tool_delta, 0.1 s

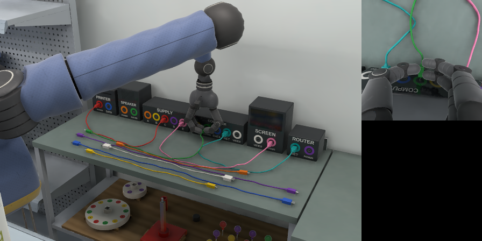R 73 785 1569, -2 100 -3, -91 -1 41, 3, tips 0 -15 159, 15 9 160, -15 12 160. Base. Camera 824, -1 42 91, 100 2 0

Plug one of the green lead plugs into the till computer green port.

R497502501500500500497t500523484i500482488m500479488 B500500500
